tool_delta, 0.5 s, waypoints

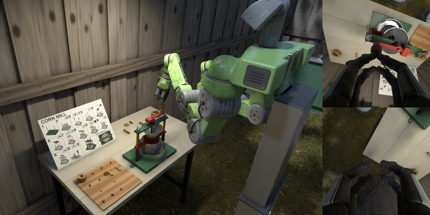R 321 642 1372, 2 99 14, -99 0 12, 19, tips 18 -18 146, 18 18 146, -18 18 146, -18 -18 146. L 37 575 1216, -18 98 10, -43 1 -90, 0, tips 18 7 147, 18 -7 148, -18 -6 148, -18 7 147. Base. Camera 932, 3 46 89, 100 -7 0

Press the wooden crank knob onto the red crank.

R500500500500500500501t500500500i500500500m500500500r500500500 L503500512500500500501t500497498i500507497m500507497r500494497 B500500500
